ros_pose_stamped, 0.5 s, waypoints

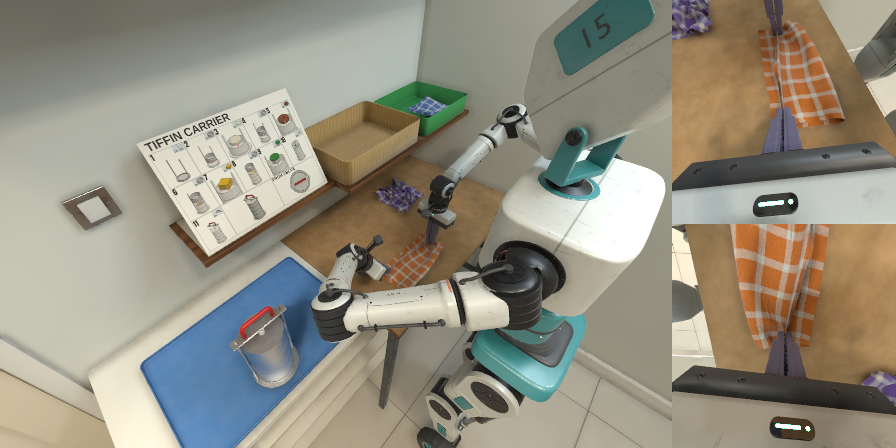R 387 -169 16, -1 0 -100, 99 -11 -1, 3. L 420 61 22, -8 -64 -76, -99 11 1, 2. Base. Camera 30 641 900, 54 -49 -69, -70 -71 -5
right_pose: {position: {x: 0.3870, y: -0.1687, z: 0.0164}, orientation: {x: -0.744, y: -0.668, z: 0.004, w: 0.001}}
right_gripper: {position: 0.0026}
left_pose: {position: {x: 0.4200, y: 0.0607, z: 0.0216}, orientation: {x: 0.629, y: -0.697, z: 0.224, w: 0.260}}
left_gripper: {position: 0.0018}
base: {forward: 0.0000, left: 0.0000, turn_left: 0.000}

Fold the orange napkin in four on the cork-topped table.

right_pose: {position: {x: 0.3903, y: -0.1688, z: 0.0140}, orientation: {x: -0.742, y: -0.671, z: -0.001, w: -0.001}}
right_gripper: {position: 0.0032}
left_pose: {position: {x: 0.4230, y: 0.0615, z: 0.0196}, orientation: {x: 0.629, y: -0.697, z: 0.229, w: 0.256}}
left_gripper: {position: 0.0029}
